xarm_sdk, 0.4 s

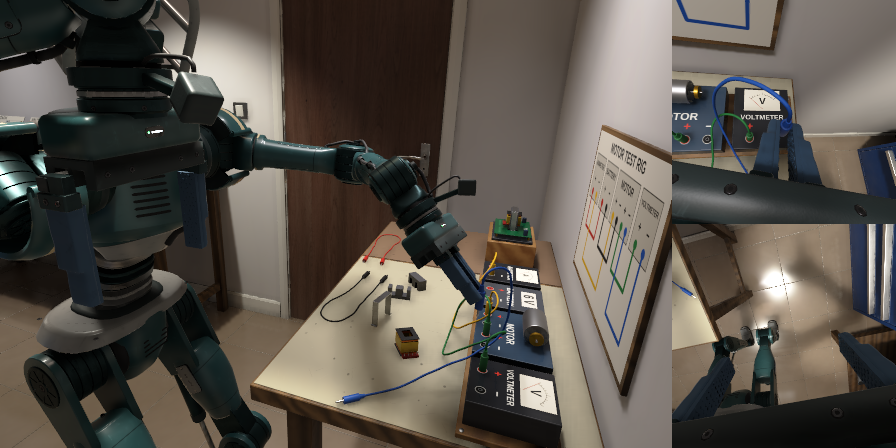R 375 -314 357, 0 0 -100, 0 -100 0, 110. L 635 26 208, 68 -20 -71, -24 -97 5, 10. Base. Camera 639 -561 500, -34 88 -32, 93 36 1
right.set_servo_cartesian([374.7, -313.8, 357.3, 180.0, 0.0, 0.0])
right.set_gripper_position(850)
left.set_servo_cartesian([635.0, 25.7, 207.6, 175.7, -44.8, -10.7])
left.set_gripper_position(77)
base.move(0.0, 0.0, 0.0)

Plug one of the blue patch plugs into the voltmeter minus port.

right.set_servo_cartesian([374.5, -314.0, 356.8, 180.0, 0.0, 0.0])
left.set_servo_cartesian([654.7, 9.6, 115.2, 179.9, -44.6, -11.8])
left.set_gripper_position(0)
base.move(0.0, -0.1, 0.0)
